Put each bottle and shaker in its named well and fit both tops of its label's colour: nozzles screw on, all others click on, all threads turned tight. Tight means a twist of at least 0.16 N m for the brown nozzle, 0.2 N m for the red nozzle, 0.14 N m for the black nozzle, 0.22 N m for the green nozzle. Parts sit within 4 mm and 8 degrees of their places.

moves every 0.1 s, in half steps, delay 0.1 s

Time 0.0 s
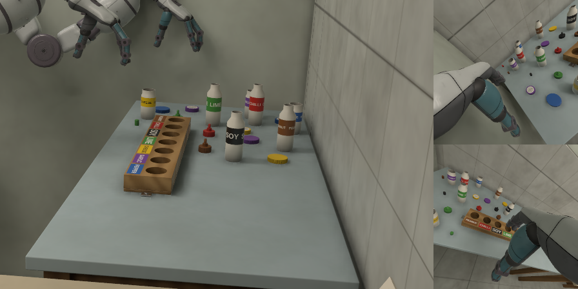C517 R428580698500600500597500474119t521486652i530630654m506630655e319575642 L473588823500600500403500525119t521513652i530370654m506370654e361600814

hold
B501499500
B502497500
B504494501
B507490501
B509487501
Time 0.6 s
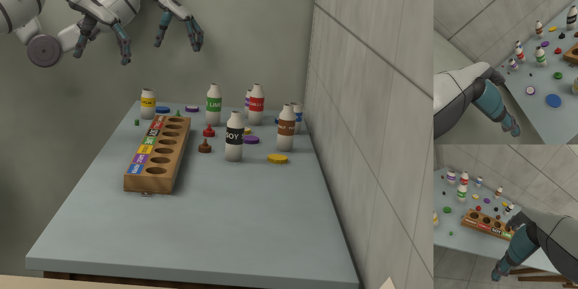C517 R428580697500600500597500474119t521486652i530630654m506630655e320575640 L474588822500600500403500525119t521513652i530370654m506370654e361600813

B511484501
B513481501
B515478502
B517475502
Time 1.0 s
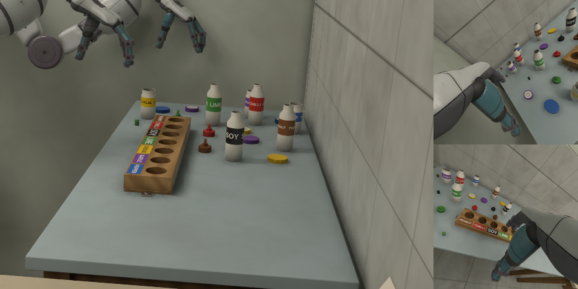C517 R431580690500600500597500474119t521486652i530630654m506630655e323575633 L476588815500600500403500525119t521513652i530370654m506370654e364600806

B519473502
B521471502
B522469502
B523467502
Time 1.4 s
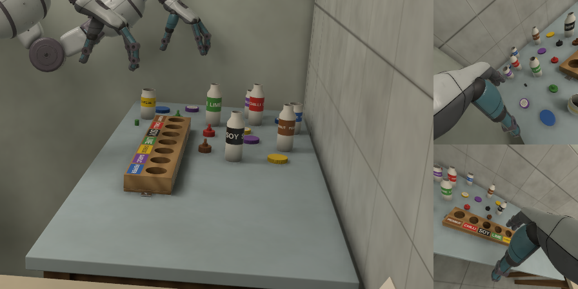C517 R436580678500600500597500475119t521486652i530630654m506630655e329575620 L481588803500600500403500524119t521513652i530370654m506370654e368600794

B524465503
B525463503
B526462503
B527461503
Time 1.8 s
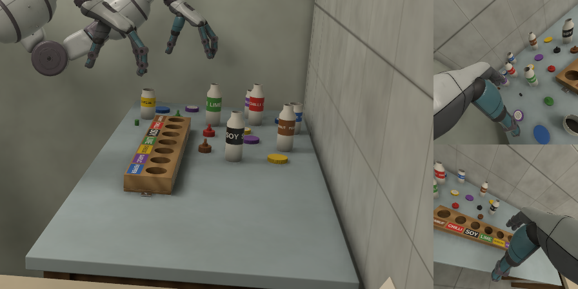C517 R443580663500600500597500476119t521486652i530630654m506630655e336575604 L487588788500600500403500523119t521513652i530370654m506370654e374600777

B528461503
B528460503
B528460503
B528460503
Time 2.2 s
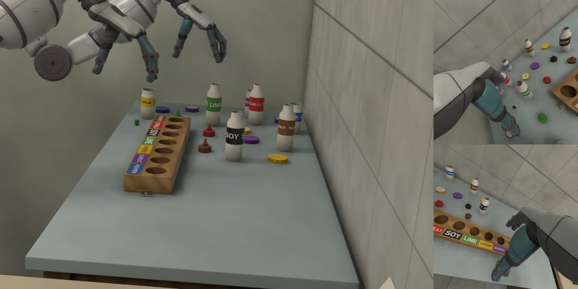C517 R450580647500600500597500477119t521486652i530630654m506630655e344575585 L493588773500600500403500523119t521513652i530370654m506370654e381600759

B528460503
B527460503
B526462503
B526463503
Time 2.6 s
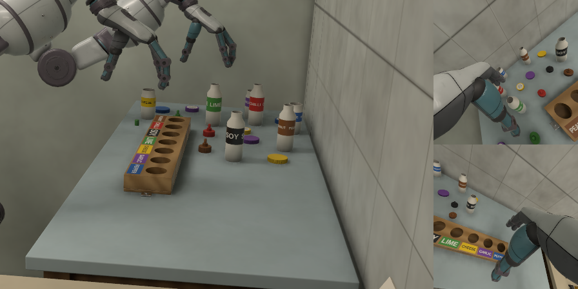C517 R460580627500600500597500478119t521486652i530630654m506630655e353575566 L501588753500600500402500522119t521513652i530370654m506370654e388600741

B525464503
B524466503
B523468502
B521469502
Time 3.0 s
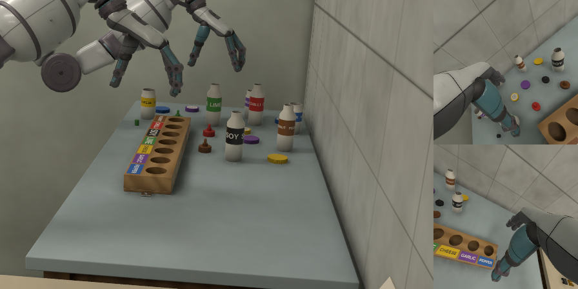C517 R467580611500600500598500478119t521486652i530630654m506630655e362575549 L507588738500600500402500521119t521513652i530370654m506370654e395600724

B519471502
B518474502
B516477502
B514480502
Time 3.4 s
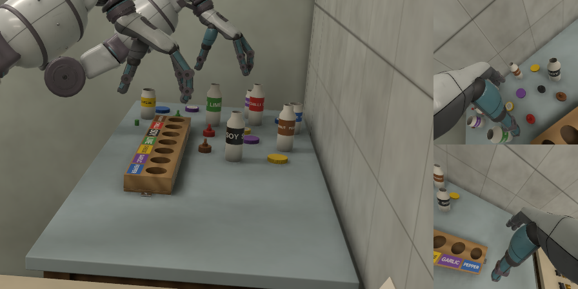C517 R473580598500600500598500479119t521486652i530630654m506630655e368575536 L513588725500600500402500520119t521513652i530370654m506370654e401600711

B512483501
B510486501
B508488501
B506491501
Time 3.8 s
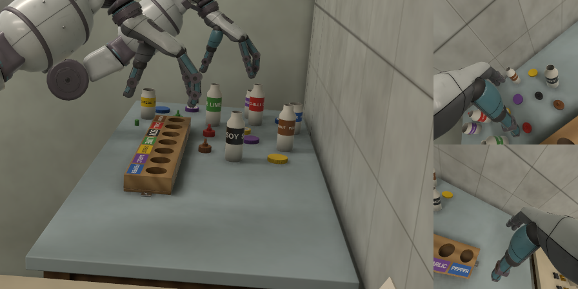C517 R477580590500600500598500479119t521486652i530630654m506630655e372575528 L516588717500600500402500520119t521513652i530370654m506370654e404600703

B504495500
hold
hold
hold
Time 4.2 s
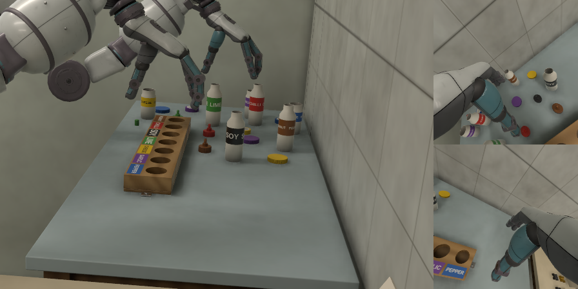C517 R479580587500600500598500479119t521486652i530630654m506630655e374575525 L518588714500600500402500520119t521513652i530370654m506370654e405600700

hold
hold
hold
hold
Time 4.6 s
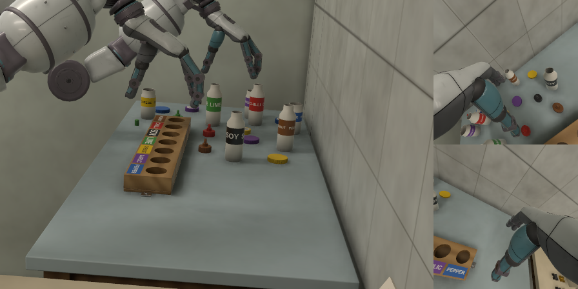C517 R479580588500600500598500479119t521486652i530630654m506630655e374575525 L517588715500600500402500520119t521513652i530370654m506370654e405600700

hold
hold
R498512501e499516507 L498512501e497510511
R498534501501500502500e501548515 L497534499501500502500e495532530
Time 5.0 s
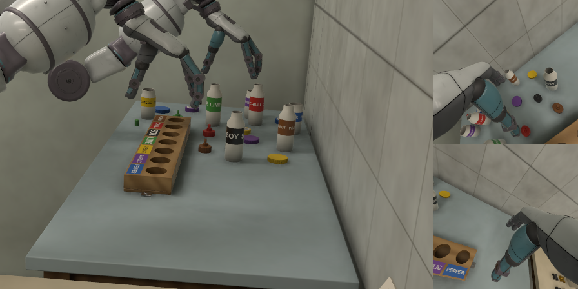C517 R479580588500600500598500479119t521486652i530630654m506630655e374575525 L517588715500600500402500520119t521513652i530370654m506370654e405600700

R498556501500500504500e506580524 L496558502500500504500e497556542
R500560500e508592525 L499562503e500566547
R503554501500500500500e508590525 L503554501500500500500e500564547
R500542500e510578520 L500542500e504558538
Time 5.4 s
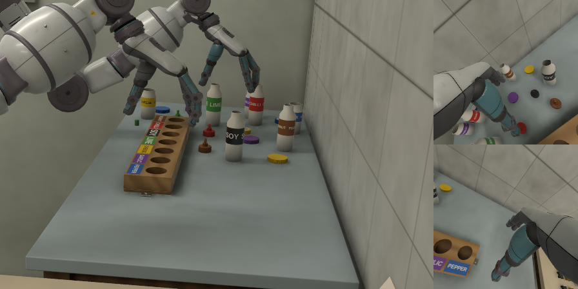C517 R478591588498600500598502480119t521486652i530630654m506630655e373590529 L517599715498600501402498520119t521513652i530370654m506370654e403610708

R499538498e513570516 L500536500e508554532
R500530500e516564514 L502528499e510550528
R501534502e515566517 L502532499497500499500e509550529
R503530501499500498500e516564519 L503530501e508548532
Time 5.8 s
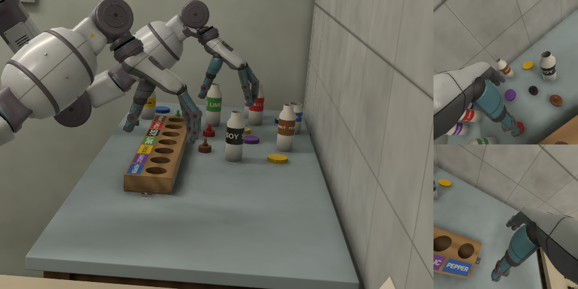C517 R478600588498600501598502480119t521486652i530630654m506630655e376606533 L517608715498600501402498520119t521513652i530370654m506370654e404622715

R502526499e517564523 L503526501499500498500e509544538
R502516499499500498500e522560525 L502516499e512538541
R502502499499500498500e519540524 L502502499498500496500e510520540
Re510516515 L502494499e505504527
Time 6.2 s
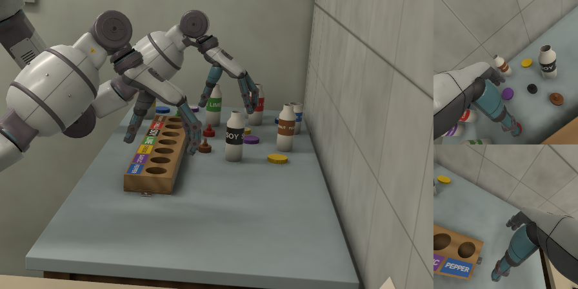C517 R478606588499600501598501479119t521486652i530630654m506630655e379620538 L517613715499600501402499519119t521513652i530370654m506370654e406631723

R502494499
hold
hold
hold
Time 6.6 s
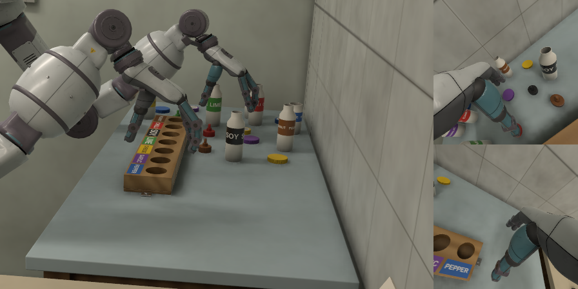C517 R479605588500600500598500479119t521486652i530630654m506630655e381622539 L517612715501600500402501519119t521513652i530370654m506370654e407632726

hold
Li501500500m501500500
Li503500500m502500500
Lm503500500
Li503499500
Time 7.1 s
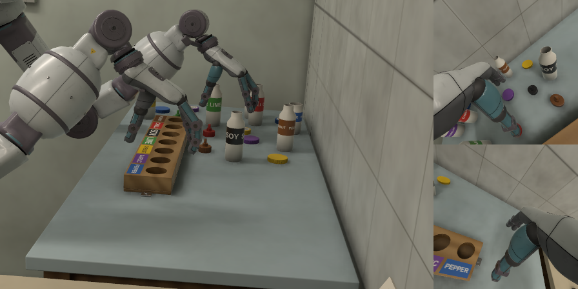C517 R479605588500600500598500480119t521486652i530630654m506630655e380622539 L517613715501600500402501519119t521514652i531371654m507370654e407632726

hold
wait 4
Ri501500500m501500500
Ri503500500m502500500
Rm503500500
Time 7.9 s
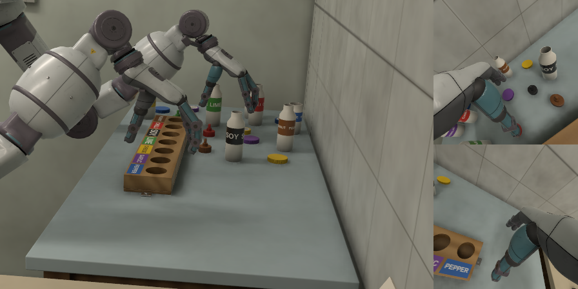C517 R479605588500600500598500480119t521486652i530629654m506630655e380622539 L517613715500600500402501519119t521514652i534370654m509370654e407632726

Ri503501500
hold
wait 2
L498496510500496500500t500499500i500501500m500501500
L497492520500492500500t500496501i500505501m500505500
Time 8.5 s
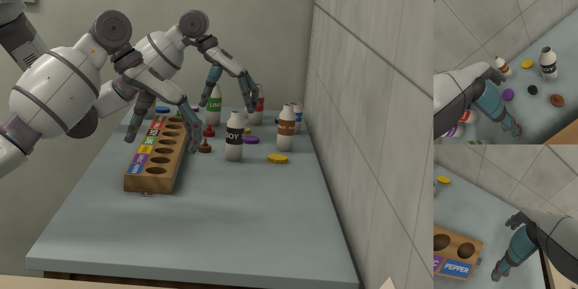C517 R479605588500600500598500480119t521486652i534630653m509630655e380622539 L517613715500600500402500519119t521514652i534370654m509370654e407632726

L494488532500488500500t500493501i500508501m500508500
L492486540501484502500t500491501i500510501m500510500
L490482550501480502500t500489500i500510500m500511500
L490480555500476500500t500489500i500510500m500511500
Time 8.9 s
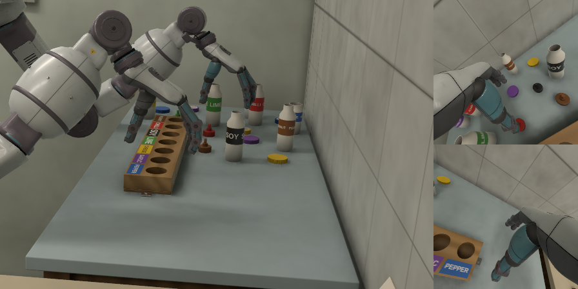C517 R479605588500600500598500480119t521486652i534630654m509630655e380622539 L516610721500600500401500511109t522507653i534378655m509377654e407631728

L489478560502474499500t500489500i500510500m500511500
L488478558502476499500t500489500i500511500m500511500
L489476560500476500500t500489500i500511500m500511500
L489478560501474502500t500488500i500511500m500511500
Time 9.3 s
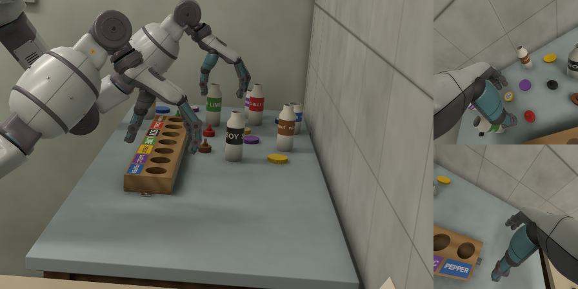C517 R479605588500600500598500480119t521486652i534630654m509630655e380622539 L514606731501600500400501495086t522495653i534389655m509389654e406630732

L489476560501474502500t500498500i500501500m500501500
L489478560503474501500t500489499i500505499m500505499
L488480556503476501500t500501500i500502500m500502500
L489482553500478500500t500497500i500505500m500505500
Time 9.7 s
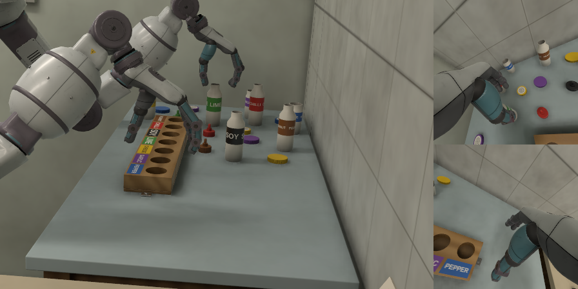C517 R479605588500600500598500480119t521486652i534630654m509630655e380622539 L510601746500600500403500474066t522485653i534399655m509398654e407628736

L492488545500482500500t500495500i500503500e504494507
L494496537503486501500t501485499i499507500m500506499e500498504
L497506524503490501500t500501500i500501500m501500500e495502503
L498512513500494500500t500504500i500499500m500499500
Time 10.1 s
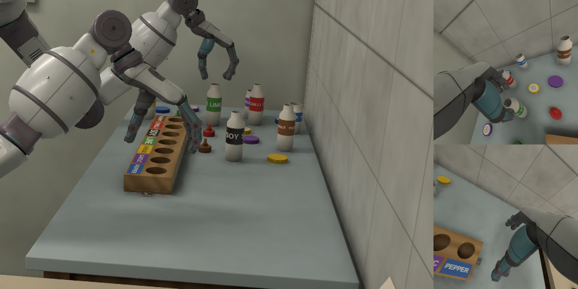C517 R479605588500600500598500480119t521486652i534630654m509630655e380622539 L508598756500600500408500461052t522477653i533405654m509404654e408627738

L498510505500496500500
hold
L500502500t500501500
hold
